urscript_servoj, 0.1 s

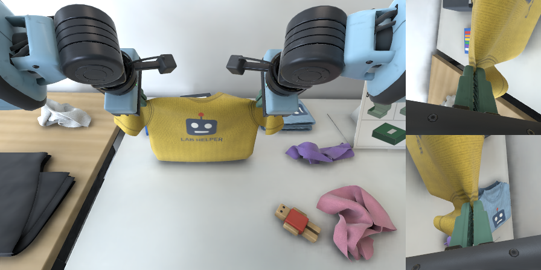R joints 147 34 -108 109 71 -69 -11, 600 -135 1012, 63 2 -78, 78 1 63, 4. L joints 138 36 -96 109 67 -78 -14, 601 141 1014, 63 0 -78, -78 0 -63, 3. Torso joints 360. Base. Head 0 43. Camera 213 0 1266, 73 0 -68, 0 -100 0
servoj([2.5654, 0.5939, -1.8875, 1.9011, 1.2474, -1.2112, -0.1841]) # right
rq_move(247) # right
servoj([2.4023, 0.6277, -1.6831, 1.8976, 1.1649, -1.3655, -0.2381]) # left
rq_move(247) # left
set_torso([0.360])
set_base([0.000, 0.000, 0.0000])
set_head([-0.0015, 0.7507])

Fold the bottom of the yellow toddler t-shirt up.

servoj([2.5484, 0.6130, -1.8959, 1.9716, 1.2202, -1.2233, -0.1297]) # right
rq_move(255) # right
servoj([2.3795, 0.6497, -1.6926, 1.9747, 1.1342, -1.3776, -0.1804]) # left
rq_move(255) # left
set_head([-0.0026, 0.7507])
